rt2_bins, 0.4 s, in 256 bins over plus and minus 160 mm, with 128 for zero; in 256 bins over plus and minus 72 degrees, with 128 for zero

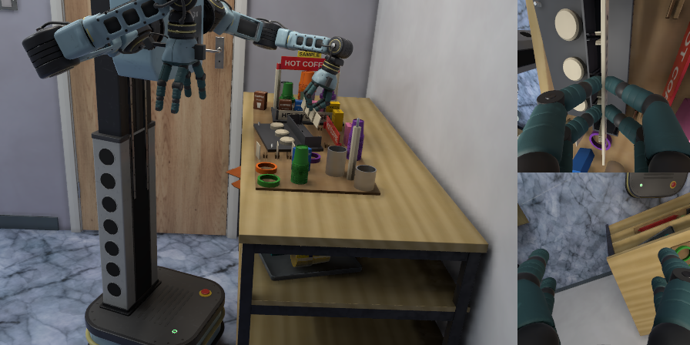R 319 -411 308, 0 0 -100, 0 100 0, 112, tips 19 -66 131, 19 66 131, -19 66 131, -19 -66 131. L 432 339 125, -31 -14 -94, 83 45 -34, 0, tips 19 7 130, 19 -7 131, -19 -7 130, -19 7 131. Base. Camera 857 -1428 619, -30 87 -39, 94 35 6

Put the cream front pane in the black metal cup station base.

0 128 128 128 128 128 128 0 128 128 128 128 128 128 128 128 128 128 128 128 128 128 124 128 128 129 255 128 128 128 128 128 128 128 128 128 128 128 128 128 128 128
